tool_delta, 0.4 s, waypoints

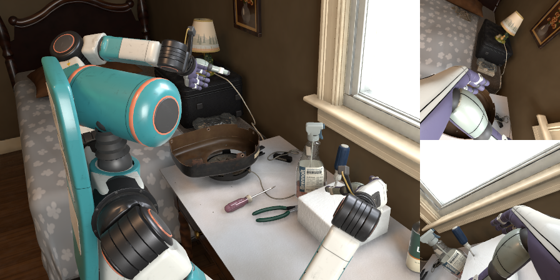R 298 606 881, -24 39 89, 97 3 25, 93, tips 15 -10 122, 21 103 119, 4 105 123, -13 105 119, -28 101 98. L -15 446 1285, 83 45 33, 51 -36 -78, 93, tips 15 10 122, 21 -103 119, 4 -105 123, -13 -106 119, -28 -102 98. Camera 1556, -3 46 89, 100 7 0

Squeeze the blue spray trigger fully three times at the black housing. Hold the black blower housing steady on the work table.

R500500500500500500492i496500500m500461494r500464501l501481507
